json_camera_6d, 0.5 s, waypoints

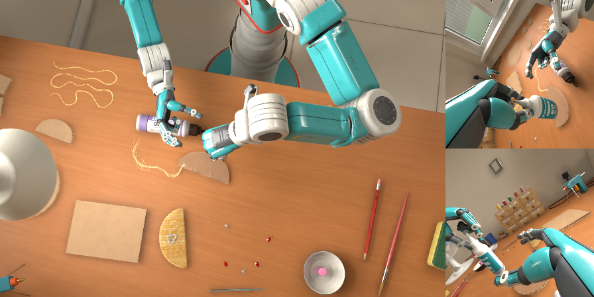R -67 -37 864, 81 57 -13, -58 80 -17, 57, tips 9 -3 82, 15 64 83, 3 63 83, -7 27 40, -14 26 37. L -9 -7 812, 2 26 97, 99 -15 2, 4, tips 10 -21 82, 10 -41 83, 5 -29 45, -6 -27 40, -14 -27 36. Camera 1701, 0 -21 -98
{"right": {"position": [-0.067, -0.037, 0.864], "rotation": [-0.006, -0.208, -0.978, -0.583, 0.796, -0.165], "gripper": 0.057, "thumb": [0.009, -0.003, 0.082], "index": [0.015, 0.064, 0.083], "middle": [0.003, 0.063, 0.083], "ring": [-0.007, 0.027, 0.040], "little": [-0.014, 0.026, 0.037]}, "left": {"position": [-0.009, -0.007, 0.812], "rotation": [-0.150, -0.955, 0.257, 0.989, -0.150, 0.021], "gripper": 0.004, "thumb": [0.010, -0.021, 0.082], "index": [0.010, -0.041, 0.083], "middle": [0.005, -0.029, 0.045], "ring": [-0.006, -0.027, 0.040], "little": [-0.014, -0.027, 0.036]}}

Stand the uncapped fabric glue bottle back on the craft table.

{"right": {"position": [-0.092, -0.055, 0.868], "rotation": [-0.007, -0.209, -0.978, -0.582, 0.796, -0.165], "gripper": 0.056, "thumb": [0.009, -0.002, 0.082], "index": [0.015, 0.065, 0.083], "middle": [0.004, 0.064, 0.083], "ring": [-0.007, 0.027, 0.042], "little": [-0.014, 0.026, 0.039]}, "left": {"position": [0.082, 0.055, 0.806], "rotation": [-0.401, -0.892, 0.207, 0.916, -0.391, 0.089], "gripper": 0.000, "thumb": [0.010, -0.027, 0.080], "index": [0.011, -0.035, 0.082], "middle": [0.005, -0.029, 0.045], "ring": [-0.006, -0.027, 0.040], "little": [-0.014, -0.027, 0.036]}}
